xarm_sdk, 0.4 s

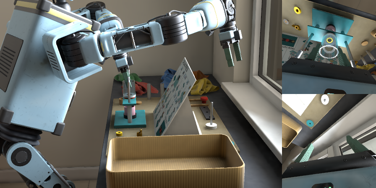R 652 -411 313, 13 -22 -97, 85 52 -1, 110. L 374 -46 189, 22 -13 -97, 50 87 0, 55. Base. Camera -489 -1592 654, 49 82 -28, 85 -52 -3
right.set_servo_cartesian([652.3, -411.3, 313.2, -179.7, 15.1, 121.3])
right.set_gripper_position(850)
left.set_servo_cartesian([373.6, -45.6, 188.7, -180.0, 14.9, 150.2])
left.set_gripper_position(422)
base.move(0.0, 0.0, 0.0)

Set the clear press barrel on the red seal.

right.set_servo_cartesian([652.8, -410.5, 313.0, -179.7, 15.0, 121.3])
left.set_servo_cartesian([373.6, -45.7, 188.0, -179.8, 14.8, 150.2])
left.set_gripper_position(392)
